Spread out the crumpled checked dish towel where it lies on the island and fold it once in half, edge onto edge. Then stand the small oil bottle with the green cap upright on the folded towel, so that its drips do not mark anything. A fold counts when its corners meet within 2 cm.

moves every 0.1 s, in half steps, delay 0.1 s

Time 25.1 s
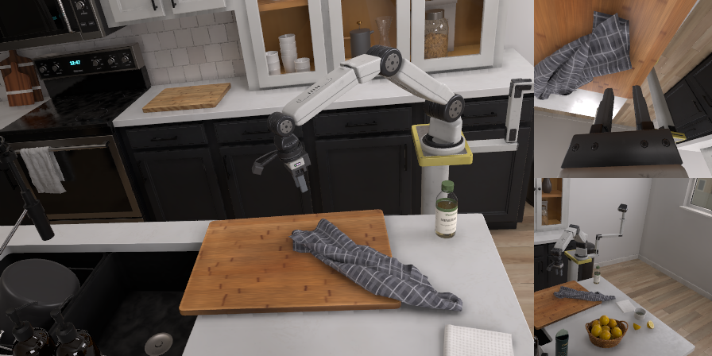C529 R496656513513599504451503587025

R482518504497402507500
R482520502497402507500
R482520502496402505500
R485520501496404500505
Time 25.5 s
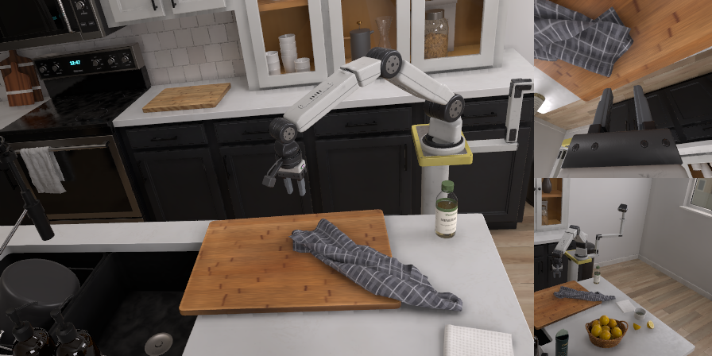C529 R493659514504600507409501541028

R484520503494404498500
R486520503494406498500
R487522501496406499500
R489524502496406499505
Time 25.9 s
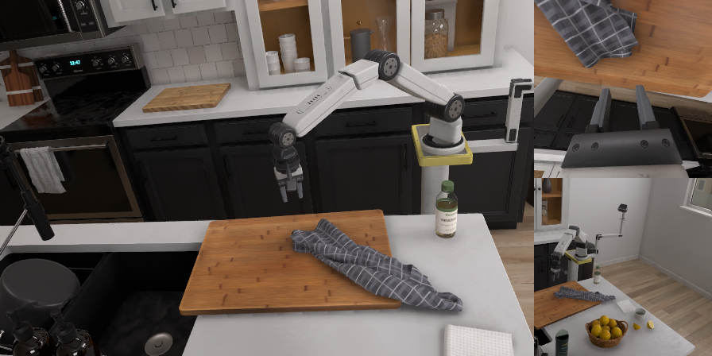C529 R490663514501600505404502473033

R489522502494408498500
R490522503494408498500
R491522501496414499500
R493520502496424499503
